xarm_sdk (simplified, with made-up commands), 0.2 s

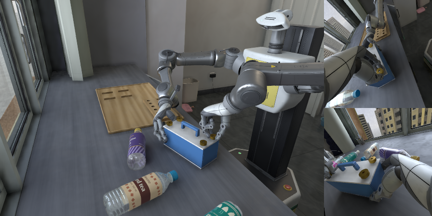R 673 62 40, -16 80 -58, 98 20 0, 85, tips 10 0 134, 26 105 137, 8 98 136, -11 46 60. L 611 223 108, 1 1 -100, -22 97 1, 15, tips 16 -35 134, 26 -67 136, 7 -66 135, -12 -47 60. Base. Camera 1076 702 521, -43 -79 -43, -88 48 0
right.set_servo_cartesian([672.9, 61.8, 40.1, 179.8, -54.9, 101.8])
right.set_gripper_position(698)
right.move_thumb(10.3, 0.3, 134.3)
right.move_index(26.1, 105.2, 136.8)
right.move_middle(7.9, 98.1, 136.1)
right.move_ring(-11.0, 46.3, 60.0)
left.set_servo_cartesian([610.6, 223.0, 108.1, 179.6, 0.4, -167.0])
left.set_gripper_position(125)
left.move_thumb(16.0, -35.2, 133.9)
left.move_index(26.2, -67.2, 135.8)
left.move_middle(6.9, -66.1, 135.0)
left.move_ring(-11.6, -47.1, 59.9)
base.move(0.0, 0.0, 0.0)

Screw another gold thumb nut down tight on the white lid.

right.set_servo_cartesian([673.0, 61.8, 40.3, 179.7, -54.9, 102.0])
right.set_gripper_position(572)
right.move_thumb(3.3, 32.3, 133.3)
right.move_index(25.3, 99.6, 138.1)
right.move_middle(7.5, 78.4, 133.6)
right.move_ring(-11.0, 46.4, 60.1)
left.set_servo_cartesian([611.2, 222.7, 108.0, 180.0, -0.3, -193.5])
left.set_gripper_position(4)
left.move_thumb(16.0, -50.7, 128.9)
left.move_index(24.2, -56.5, 132.5)
left.move_middle(6.1, -60.0, 132.0)
left.move_ring(-11.6, -47.2, 60.0)
